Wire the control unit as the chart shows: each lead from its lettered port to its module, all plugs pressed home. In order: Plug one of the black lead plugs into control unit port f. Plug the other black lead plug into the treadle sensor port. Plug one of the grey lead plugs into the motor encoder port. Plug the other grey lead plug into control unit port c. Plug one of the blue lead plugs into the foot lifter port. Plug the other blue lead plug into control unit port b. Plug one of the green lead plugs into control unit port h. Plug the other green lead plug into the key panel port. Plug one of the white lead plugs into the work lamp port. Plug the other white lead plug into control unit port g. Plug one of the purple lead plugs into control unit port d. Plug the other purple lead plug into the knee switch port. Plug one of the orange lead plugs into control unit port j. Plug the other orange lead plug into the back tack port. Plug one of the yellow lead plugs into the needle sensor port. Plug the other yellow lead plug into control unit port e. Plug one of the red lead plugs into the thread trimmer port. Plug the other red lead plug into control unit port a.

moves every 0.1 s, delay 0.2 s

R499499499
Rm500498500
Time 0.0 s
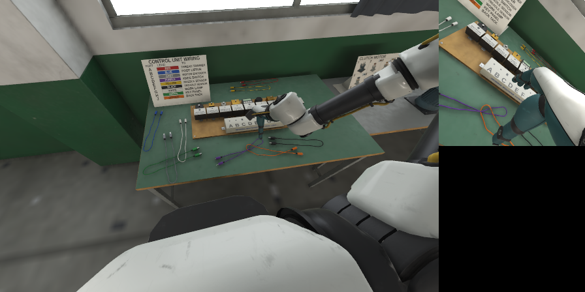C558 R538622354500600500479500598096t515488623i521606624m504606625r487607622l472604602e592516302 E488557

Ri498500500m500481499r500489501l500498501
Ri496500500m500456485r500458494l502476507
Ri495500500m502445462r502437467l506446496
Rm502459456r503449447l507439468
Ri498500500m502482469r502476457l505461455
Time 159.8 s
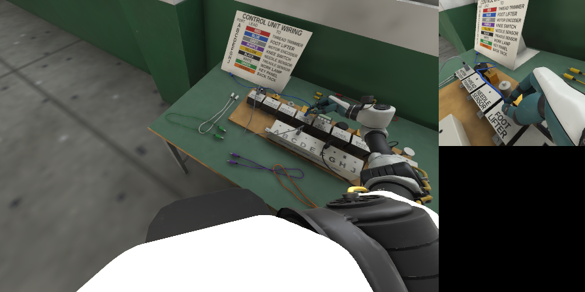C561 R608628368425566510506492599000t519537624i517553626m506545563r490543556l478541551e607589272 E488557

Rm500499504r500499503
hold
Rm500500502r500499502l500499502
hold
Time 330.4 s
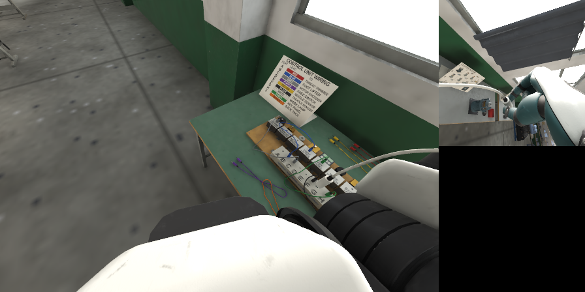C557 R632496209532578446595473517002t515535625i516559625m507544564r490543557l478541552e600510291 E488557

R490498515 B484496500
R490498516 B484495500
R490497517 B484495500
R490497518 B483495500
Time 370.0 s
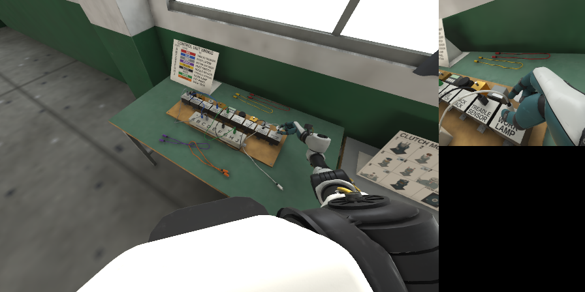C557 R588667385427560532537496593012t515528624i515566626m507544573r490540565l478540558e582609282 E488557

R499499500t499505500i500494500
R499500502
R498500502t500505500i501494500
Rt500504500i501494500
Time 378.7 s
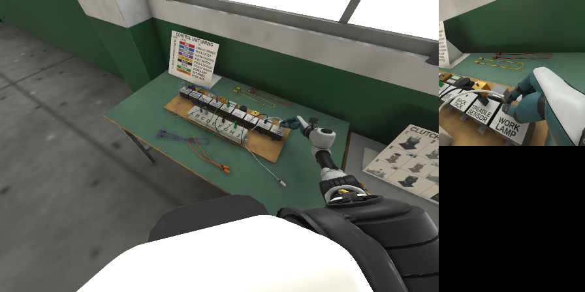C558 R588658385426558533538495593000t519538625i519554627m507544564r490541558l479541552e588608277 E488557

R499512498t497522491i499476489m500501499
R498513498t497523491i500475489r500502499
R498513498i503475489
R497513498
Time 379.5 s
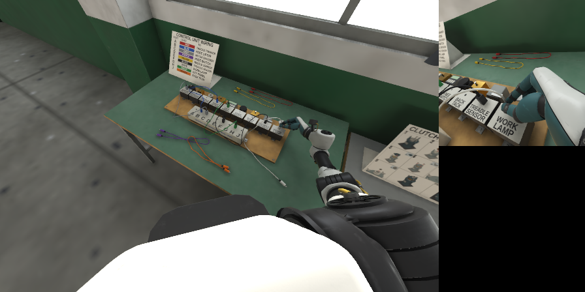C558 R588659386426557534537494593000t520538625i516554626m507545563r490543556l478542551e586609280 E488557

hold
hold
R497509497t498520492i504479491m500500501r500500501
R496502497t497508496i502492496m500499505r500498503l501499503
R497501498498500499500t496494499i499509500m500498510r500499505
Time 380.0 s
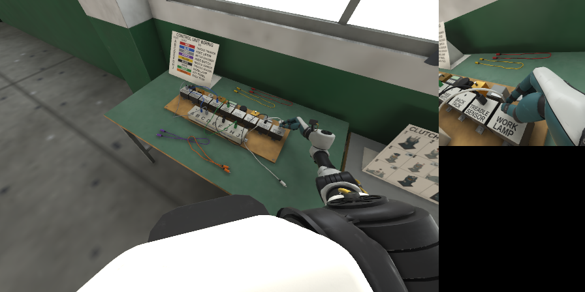C558 R589659386426558534537494593000t519538625i516554626m507545563r490543556l478542551e587609280 E488557

R497500498t496489500i498513500m500500508r500498505l501498507
Rt496488500i498513499m499500506
R498497499t496490500r500500502
R501493498t499497500i500502499r500500502l500500502
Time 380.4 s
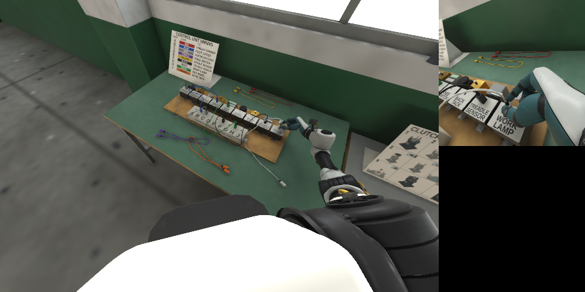C558 R587659384426559533537495593012t515528624i515566625m506544573r490540562l479539558e587609276 E488557

R504490496m500500501r500500502
R507488495t501502500i500499500r500500502
R507487496r500500502
R504490497t500501500
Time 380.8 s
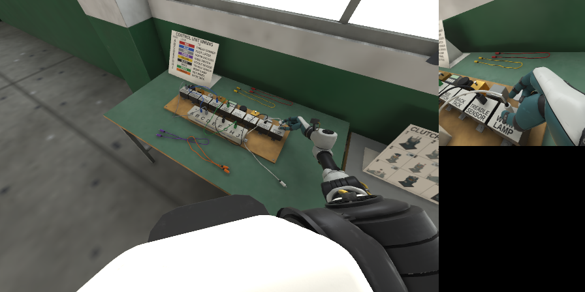C558 R589656383426559533537495593014t515526624i515567625m506544574r490541564l479539559e590608274 E488557

hold
hold
hold
R508492496t500504500i500497500
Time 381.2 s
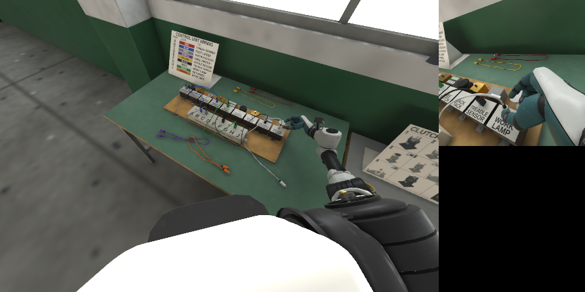C558 R591654383426559533537495593013t515527624i515567625m506544574r490541566l479539560e591607273 E488557

R517485493502500498500
R527478489505500495500t500504500
R529478488509499492500t500504500i500497500
R528481490512498489500t500504500i500497500
R524488494513498487500t500504500i500497500
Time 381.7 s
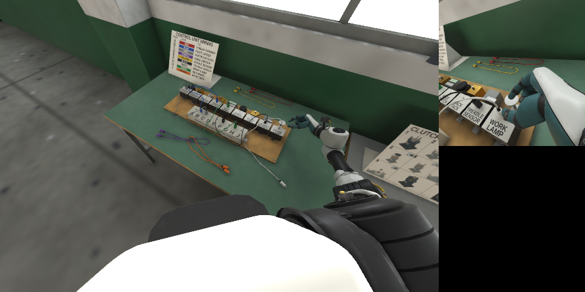C558 R600648379430561536536487592007t515532624i515564625m506544574r490541566l479539560e598603269 E488557

R519494497513498486500t500504500i500497500
R517498498513499486500t500503500i500497500
R515501499513501486500i500496500
R515503500512502485500
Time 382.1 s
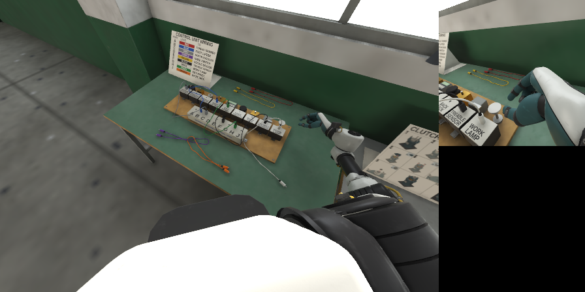C558 R609645378439566544530467590001t515536624i516561625m506544574r490541566l479539560e599602267 E488557

R514505500511502485500t500501500i500499500
R514506501510503484500t500507498i501495498m500500499r500500499l500500499
R514507501510504484500t500502499i500498499m500499500r500500501l500499500
R514507501509505484500t500506498i501494498m500500498r500500499l500500499
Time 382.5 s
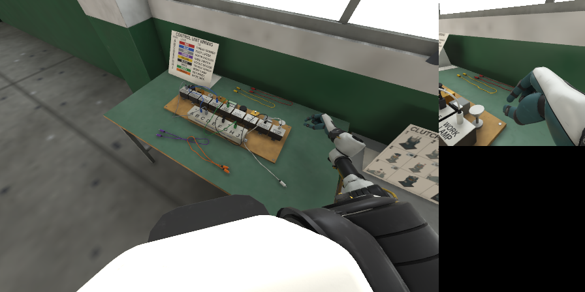C558 R617648379456569558522446581000t515539624i516557625m506544574r490541565l479539559e597604267 E488557

R514508501508506484500t501510497i502490497m500500497r500500497l501500497
R514508501508506484500t501513495i502488495m500500497r500500497
R514508501507507484500t501509497i501492497m500500497r500500497
R513507502506508484500t500497501i499503501m500500503r500500503l500500503
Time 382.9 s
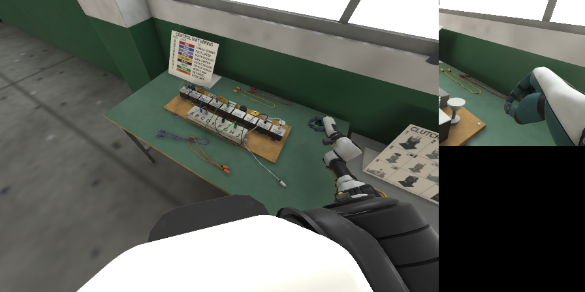C558 R624652380476569569515433572000t515543623i517553624m506544571r490540563l479539557e594607269 E488557

R513506503505509484500t500499500i500502501m500500501r500500501l500500501
R513504504505509484500m500500499r500501500l500501500
R513502505505509485500t500499500i500502500m500500502r500500501l500500501
R513501506505510485500t500503499i500498499m500500501r500500501l500500501
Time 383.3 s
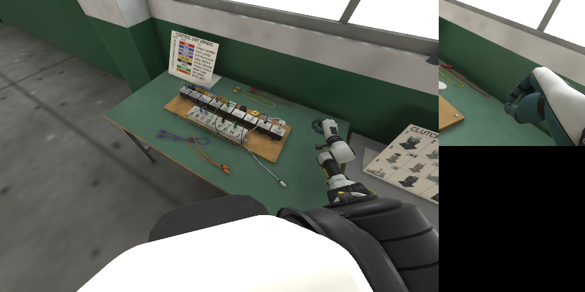C558 R630654381496566575508426566000t515541623i516555625m506544572r490540564l479539558e590609271 E488557

R512498506505511486500t501507498i501494498m500500497r500500498l500500498
R511494507505511486500t501510497i501491497m500500497
R510490508505511487500t501506498i501495498m500500497l501501497
R510487508506511486500t500499500i499501500m500500497r500500497l501501498
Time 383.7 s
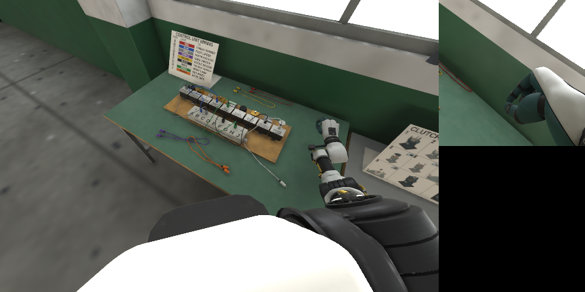C558 R637655384519559578502420560000t515543623i517554624m506544571r490541563l479539557e586610276 E488557

R510484507506512486500i500502500l500501498
R509481506506512486500t500499500r499501498
R508478504506512486500t500502500i500498500
R507478501505512486500t501507498i501493498
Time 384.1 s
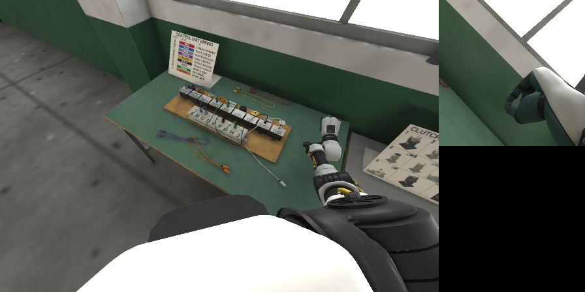C558 R643650388541547578495416554000t515542623i516555624m506544567r490541560l479541554e584609281 E488557

R507478498505512486500t502513495i502488495m500500498r500501499l500500499
R508477496505513485500t501508497i501492497m500500497r500501497l500501498
R507478494504514485500t500498500i500502500
R506479492503514486500i500502501m500501499r500500499
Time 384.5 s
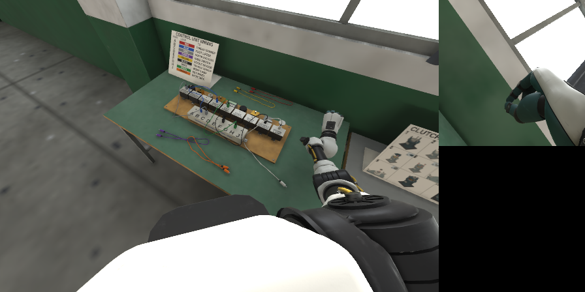C558 R648641388564529571486413548000t515544623i517554624m506544566r490542558l478541553e583609282 E488557

R505480489501514487500m500500501r500500501l501499501
R504482488500514488500t500502500i500499500m500500503r500499503l501499502
R503485487500514490500t501507497i501493497m500500502r500500502
R502489489500512492500t502510496i502491496m500500499r500500499l500500499
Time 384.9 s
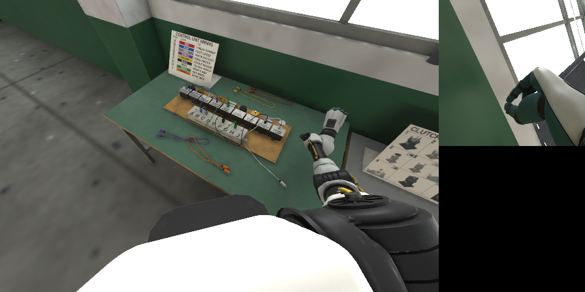C558 R651634385579516559481415549000t515541623i517556625m506544565r490542558l478541552e585609279 E488557

R501491491499509494500t501508497i501493497r500501498
R500493493499506496500t500499501i499501501m500500497r500501497l500501498
R500495495499504498500t500498501i499502501m500500499r500500499l500501500
Ri500502501m500500501r500500501l501500501
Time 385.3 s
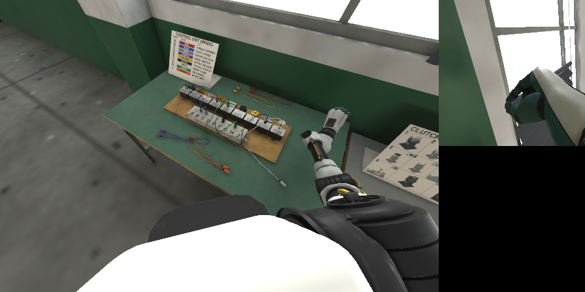C558 R652630381588508547480418553000t515544622i517554624m507544565r490542558l478541552e586609277 E488557

Rt501502499i501499499m500500503r500499503l501499502
Rt501507497i501493497m500500502r500500502
Rt501508497m500500499r500500499l500500499
Rt500503499i500497499m500500497r500501497
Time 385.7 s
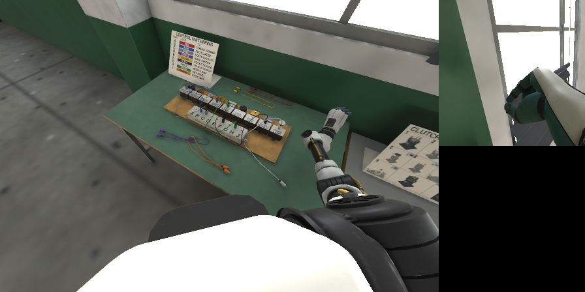C558 R653630380589508544480418554000t515543623i517556624m507544566r490542559l479541553e586609277 E488557

Rt500498501i500502501
R498497499m500500501r500500501l500500501
Rm500500503
R498497498t501505498i501495498r500499503l501499502
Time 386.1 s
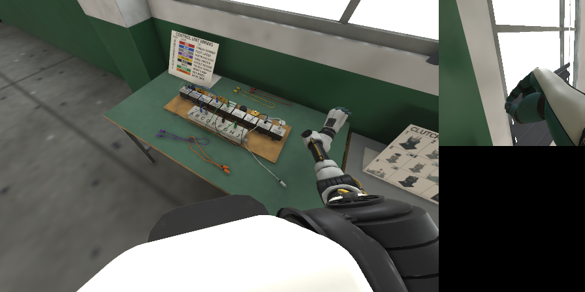C558 R653630380589508544480418554000t515542623i517556625m507544564r490542557l478541552e586609277 E488557

Rt501510496i501490496m500500501r499500500l501500500
Ri501491497m500500498r500501498l500501499
R499497499t500500501i500501500m500500497r500501497l500501498
Rt500498501i500503501m500500498r500500499l500500499 B498499500
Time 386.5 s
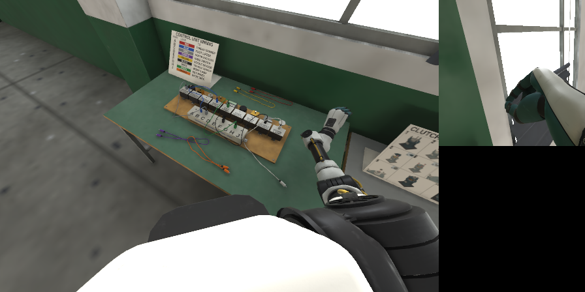C558 R652630380589508544480418554000t515544622i517554624m507544566r490542558l479541553e586609276 E488557

Rm500500501r500499501l500499501 B491497500
Rt501501499i500499500m500500503r500499503l501499502 B480495500
Rt501506497i501493497m500500502r500500501 B470492500
Rt501508497i501492497m500500499r500501499l500501499 B461489500
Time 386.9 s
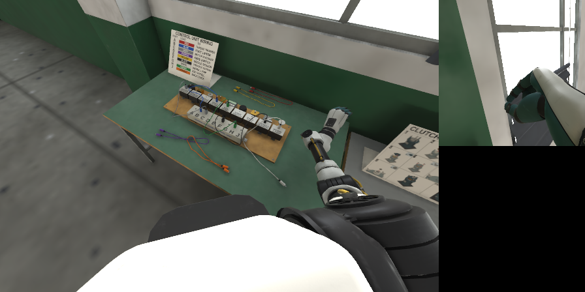C558 R653630379589508544480418554000t515543623i517557625m507544566r490542558l478541553e587609274 E488557

Ri501492497r500501498 B453487501
Rt500499501i500501501m500500497r500501497l500501498 B447486501
Rt500497501i500503501m500500499r500500499 B445485501
Rm500500501r500499501l501499501 B444485500
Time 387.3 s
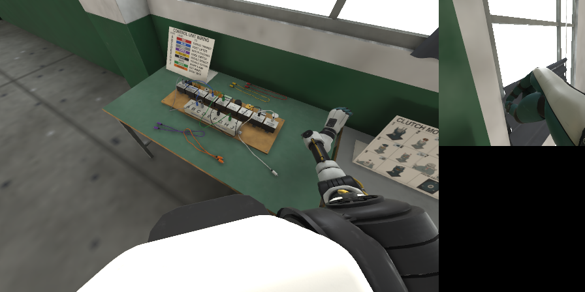C558 R653630379589508544480418554000t515544622i517555624m507544564r490543557l478542552e587609276 E488557

Rt500501499i500499499m500500503r500499503l501499503 B445485500
Rt501507497i501493497l500499502 B448486501
Rt501511496i501489496m499500500r500501500l500501500 B453487501
Rt501511496i501490496m500500498r500501498l500501498 B460489500
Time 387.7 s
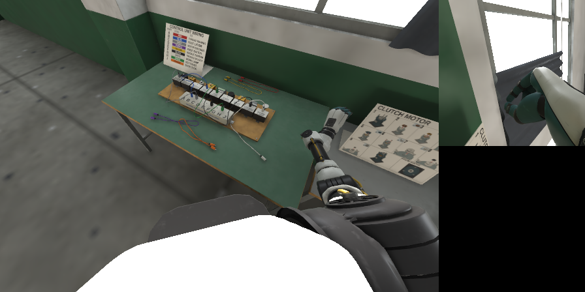C558 R652630380589508544480418554000t515543622i517556624m507544566r490542559l479540554e586609277 E488557

Rt500502500i500498500m500500497 B469491500
Rt500497501i500503501r499501498l500500498 B480494500
Ri500503501m500500501r499500500l500499500 B490497500
Rm500500502r500499501l500499502
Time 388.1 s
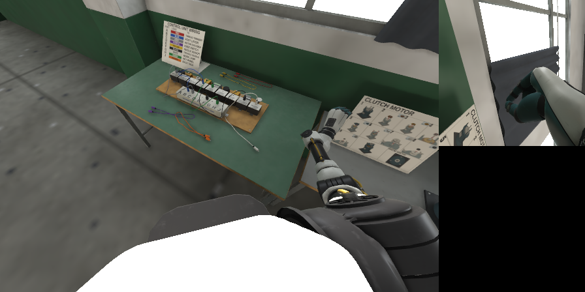C558 R652629381589507544480418553000t515544623i517556624m507544564r490543557l478541552e585609278 E488557

Rt501503499i501497499m500500503r500499503l501499503
Rt501510496i501491496m500500501r500499501l501500501
Rt502512495i502488495m500500499r500500499l500501499
Rt501509497i501492497m500500497r500501497l500501498
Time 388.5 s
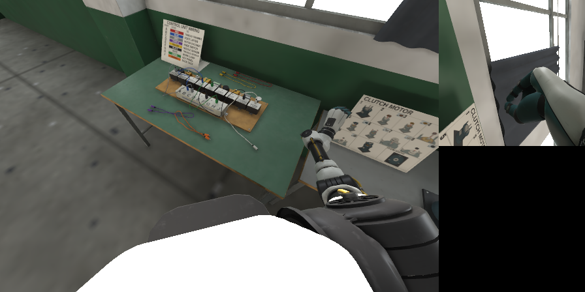C558 R653630380589508544480418554000t515545622i517555624m507544566r490542559l479540554e587609276 E488557

Rt500499500i499501501l500501498
Rt500496501i499504502
Rm500500501r500500501l501500501
Rt500499500i500501500m500500503r500499503l501499502
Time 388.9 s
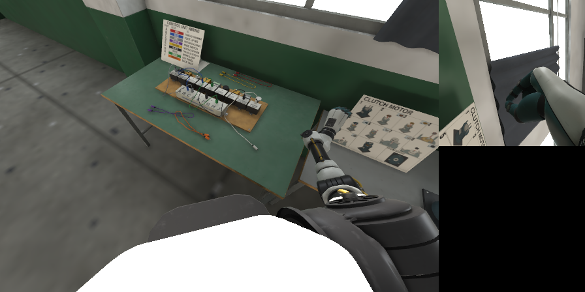C558 R653630380589508544480418554000t515543622i517557625m507544564r490543557l478542551e586609277 E488557

Rt501507498i501493497
R497500499499501501500t502512496i502488495m500500501r499500500
R493507499498502503500t501511496m500500498r500501498l500501499
R487516500496504506500t500503499i500497499m500500497l500501498
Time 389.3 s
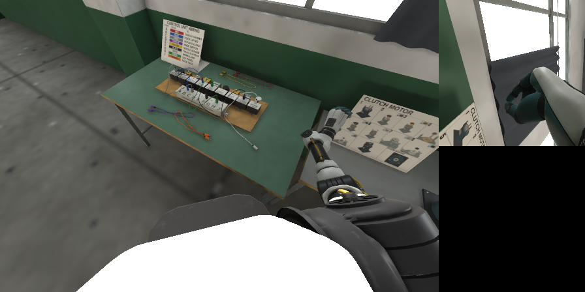C558 R652630380589508544481418554000t516545622i517556624m507544566r490542559l479541553e586609276 E488557

R479524501493506509500t500496501i499504501r500501497
R471528503491508511500t500496501m499500500r500500499l501500500
R462529506491509512500i499503501m500500502r500499501l500499502
R455525509492510513500t500503499i500497499m500500503r500499503
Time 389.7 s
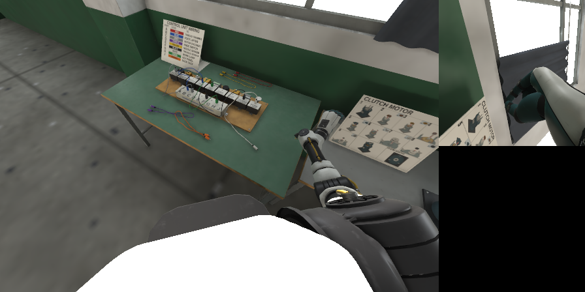C558 R645640380591521536494422562000t515543623i517558625m507544564r490543556l478542551e583612276 E488557

R450518512492512512500t501510496i502490496m500500502r500499502
R448509512493513511500t501512495i502488495m500500499r500500499l500500499
R446502511494514510500t501508497i501492497m500501497r500501498l501501498
R446498508495515510500t500499500i499502501m500500497r500501497
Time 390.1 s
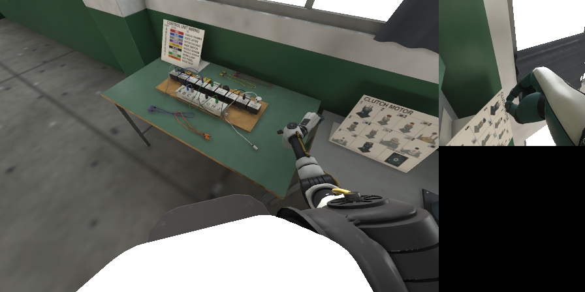C558 R627649384590539518517429569000t516545621i518556623m506544566r490542559l478541553e572615282 E488557

R447497504495516510500t500496501i499505502m500500499r500501499l500501499
R447497499494516510500t500496501m500500502r500500501l500500501
R448499493493515511500t500499501i499501501m500500503r500499503l500499502
R449501489492513512500t501506498i501493498
